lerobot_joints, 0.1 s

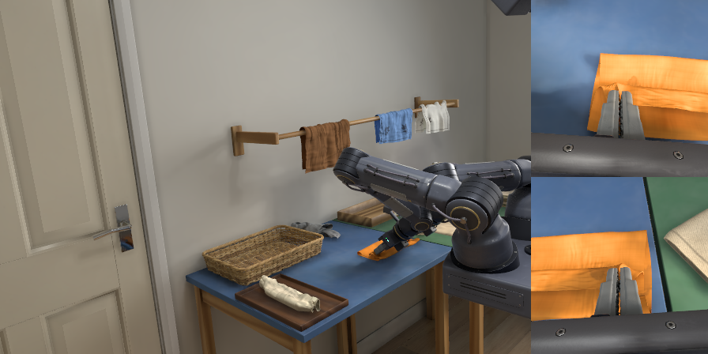R joints -64 104 -67 128 163 55 -97, 483 -149 26, 74 0 -67, 0 -100 0, 2. L joints 5 73 31 120 -144 75 131, 480 31 27, 74 0 -67, 0 -100 0, 2. Torso joints 523. Base. Camera -456 1273 631, 76 -62 -20, -64 -76 -9
{"right_j1.pos": -64.4, "right_j2.pos": 103.9, "right_j3.pos": -66.9, "right_j4.pos": 127.9, "right_j5.pos": 163.3, "right_j6.pos": 54.6, "right_j7.pos": -96.7, "right_grip.pos": 2, "left_j1.pos": 4.8, "left_j2.pos": 73.2, "left_j3.pos": 31.3, "left_j4.pos": 120.0, "left_j5.pos": -144.0, "left_j6.pos": 75.1, "left_j7.pos": 130.7, "left_grip.pos": 2, "t1.pos": 522.8, "forward.pos": 0.0, "left.pos": 0.0, "turn_left.pos": 0.0}

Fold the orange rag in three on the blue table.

{"right_j1.pos": -64.0, "right_j2.pos": 102.6, "right_j3.pos": -67.4, "right_j4.pos": 127.5, "right_j5.pos": 160.7, "right_j6.pos": 53.7, "right_j7.pos": -96.3, "right_grip.pos": 4, "left_j1.pos": 4.9, "left_j2.pos": 72.5, "left_j3.pos": 31.8, "left_j4.pos": 119.6, "left_j5.pos": -142.2, "left_j6.pos": 73.7, "left_j7.pos": 129.4, "left_grip.pos": 4, "t1.pos": 523.0, "forward.pos": 0.0, "left.pos": 0.1, "turn_left.pos": 0.0}
